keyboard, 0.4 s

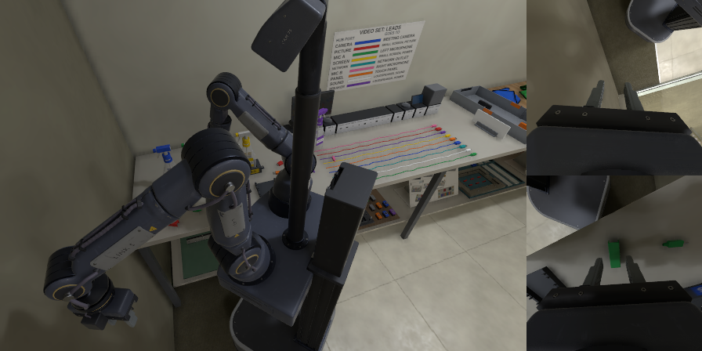R -207 910 801, 0 100 0, -100 0 4, 42. L -340 649 221, 0 100 0, 100 0 -9, 36. Base. Camera 970, -2 69 73, 100 3 0

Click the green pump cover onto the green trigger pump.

R> a1 f5
